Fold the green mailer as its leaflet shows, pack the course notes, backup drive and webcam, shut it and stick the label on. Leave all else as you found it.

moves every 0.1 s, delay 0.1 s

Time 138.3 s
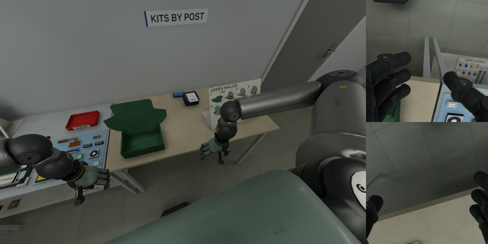C550 R543652321500600504400500501110t500435645i523563647m500563647r477563647e610550325 L408645283500600500406500466040t500530645i523472646m500472647r477472646e363543237 E480550

B519448568
B520444573
B522442577
B522440579
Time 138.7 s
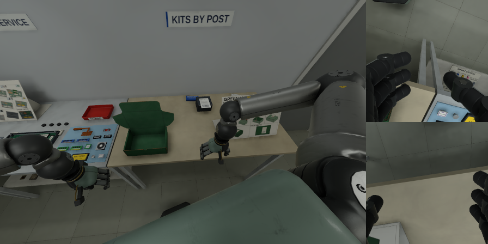C550 R542652321500600503400500501110t500435645i523563647m500563647r477563647e609550327 L408645283500600500406500466040t500530645i523472646m500472647r477472646e363543236 E480550

B522441577
B521441576
B520444573
B518449567
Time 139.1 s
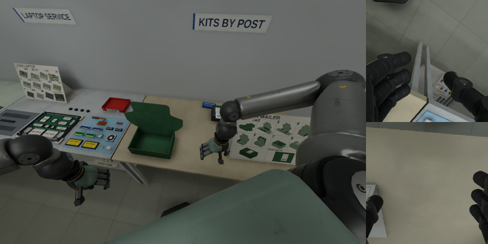C550 R542652321500600503400500501110t500435645i523563647m500563647r477563647e609550326 L408645283500600500406500466040t500530645i523472646m500472647r477472646e362543236 E480550

B516455559
B514460552
B511468542
B508476532
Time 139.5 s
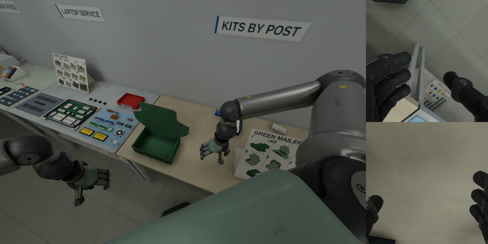C550 R542652320500600503400500501110t500435645i523563647m500563647r477563647e609550323 L408645283500600500406500466040t500530645i523472646m500472647r477472646e361543236 E480550

B504485521
B501493509
hold
hold
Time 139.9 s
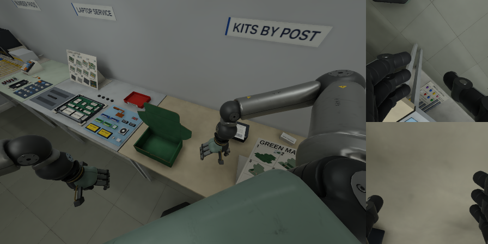C550 R542652320500600503400500501110t500435645i523563647m500563647r477563647e609550321 L408645282500600500406500466040t500530645i523472646m500472647r477472646e360543237 E480550

hold
hold
hold
L501499500
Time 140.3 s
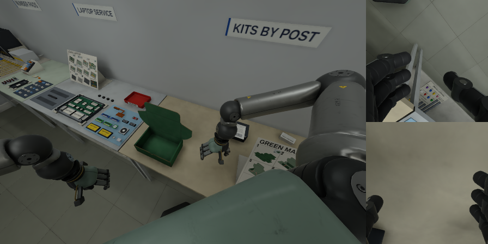C550 R543652321500600503400500501110t500435645i523563647m500563647r477563647e610550321 L408645283500600500406500466040t500530645i523472646m500472647r477472646e360543238 E480550

hold
hold
E499500
E484500
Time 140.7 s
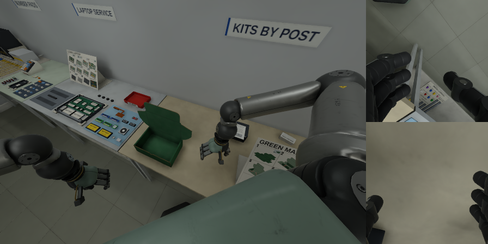C550 R542652321500600503400500501110t500435645i523563647m500563647r477563647e610550321 L408645283500600500406500466040t500530645i523472646m500472647r477472646e360543238 E480550

E460500
E437500
E431500
E448500
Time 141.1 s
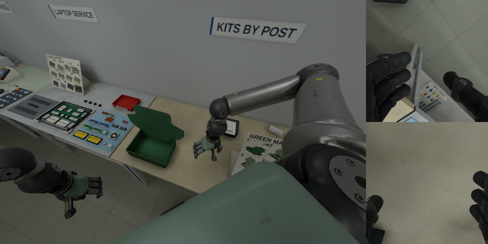C550 R526652326499600503401500483110t500435645i523563647m500563647r477563647e592550339 L400645266500600500413500451040t500530645i523472646m500472647r477472646e361543213 E470550

hold
hold
hold
hold
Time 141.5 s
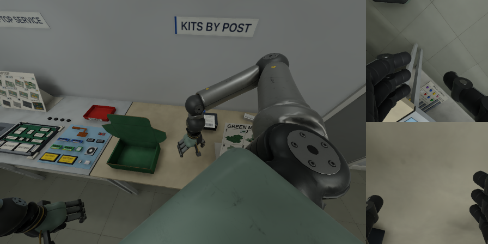C550 R513652329499600503405500470110t500435645i523563647m500563647r477563647e576550350 L396645252500600500421500439040t500530645i523472646m500472647r477472646e365543194 E462550

hold
hold
R506498521500507500500i500501500m500501500r500501500
R512496543499513500500t500496500i500505500m500505500r500505500
R515495552499516500500t500493499i500508499m500508500r500508500
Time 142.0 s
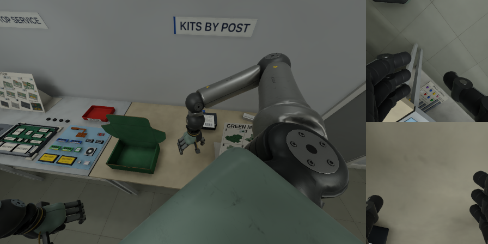C550 R515651338499600503402500479113t500434645i523564647m500564647r477564647e582550348 L396645252500600500421500439040t500530645i523472646m500472647r477472646e365543194 E462550

R514495552499516500500t500491500i500507500m500510500r500510500
R513495551499516500500t500489498i500511498m500511498r500511498
R513495550500515500500t500490497i500512496m500511496r500511496
R516495549500516500500t500489494i500512494m500511494r500511494e502497498
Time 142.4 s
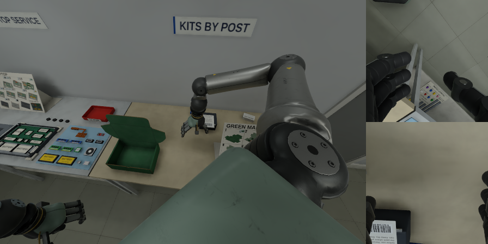C550 R520649361500600501400500503126t500423644i523577645m500577645r477577645e587549345 L396645252500600500421500439040t500530645i523472646m500472647r477472646e365543194 E462550

R520495548500517500500t500487491i500512492m500511492r500511492e502495499
R526495544500518500500t500485489i500512491m500512491r500511491
R532496536500518500500i500510493m500510493r500509493
R540497526500518500500
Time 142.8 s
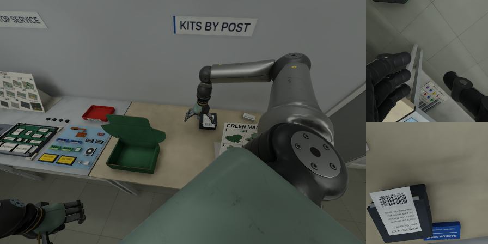C550 R532647380500600500404500529126t500409635i523590636m500590636r477590636e590548343 L396644252500600500421500439040t500530645i523472646m500472647r477472646e365543194 E462550

R547498518500517500500m500503498
R551498508500516500500t500498499r500502499
R553499501501516499500
R552499498501516499500
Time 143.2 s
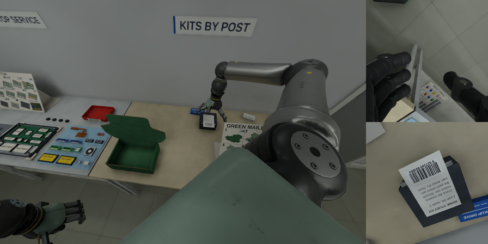C550 R553647385500600500415500552126t500405632i523593635m500593634r477593634e601551335 L396644252500600500421500439040t500530645i523472646m500472647r477472646e365543194 E462550

R553499496500515500500
R552499496500514500500
R552500496500515500500
R553500496500515499500
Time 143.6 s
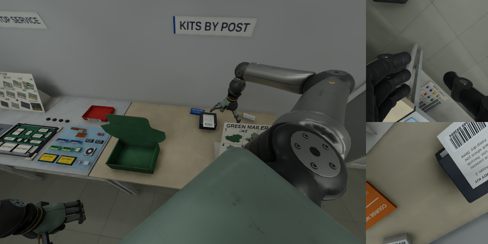C550 R579647384499600500431500573126t500405632i523593635m500593634r477593634e612553324 L396644252500600500421500439040t500530645i523472646m500472647r477472646e364543194 E462550

R549499496500514499500
R530499496500508500500
hold
hold
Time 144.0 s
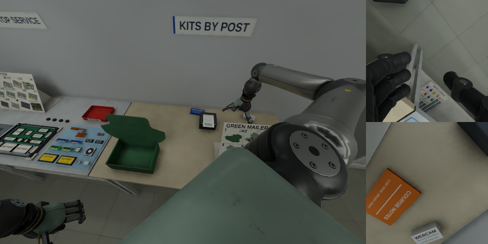C550 R590647383499600500439500579126t500405632i523593635m500593634r477593634e616554318 L396644252500600500421500439040t500530645i523472646m500472647r477472646e364543194 E462550

hold
hold
hold
hold
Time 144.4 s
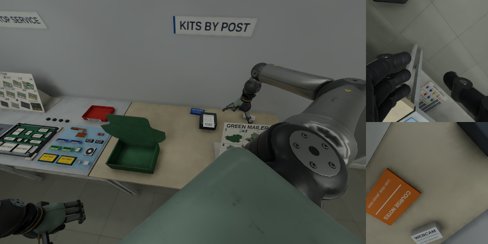C550 R590647383500600500439500579126t500405632i523593635m500593634r477593634e616554318 L396644252500600500421500439040t500530645i523472646m500472647r477472646e364543194 E462550

R499498499
hold
hold
hold
